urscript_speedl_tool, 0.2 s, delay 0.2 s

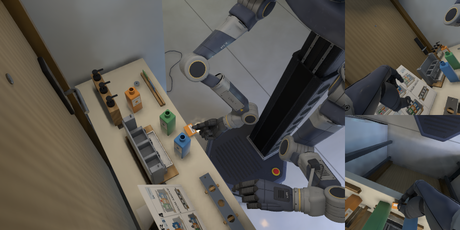R 84 1044 533, -99 -1 -10, -1 100 0, 0, tips 15 40 124, 17 52 126, 6 44 69, -10 40 61, -21 40 56. L 195 804 200, -56 82 11, 80 57 -15, 26, tips 15 -19 124, 15 -75 125, 6 -43 74, -10 -41 66, -21 -39 60. Base. Camera 1058, -1 87 50, 100 1 0

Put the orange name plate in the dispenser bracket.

speedl(in_tool([-0.008, -0.086, -0.002, -0.38, 0.66, 0.01]), a=5) # right
rq_move(255) # right
set_thumb([0.000, 0.000, 0.000]) # right
set_index([0.000, 0.000, 0.000]) # right
set_middle([0.000, 0.000, -0.005]) # right
set_ring([0.000, 0.003, -0.005]) # right
set_little([-0.001, 0.003, -0.006]) # right
speedl(in_tool([0.000, 0.000, 0.000, 0.00, 0.00, 0.00]), a=5) # left
rq_move(186) # left
set_thumb([0.000, 0.000, 0.000]) # left
set_index([0.000, 0.000, 0.000]) # left
set_middle([0.000, 0.000, 0.000]) # left
set_ring([0.000, 0.000, 0.000]) # left
set_little([0.000, 0.000, 0.000]) # left
set_base([0.000, 0.000, 0.00])
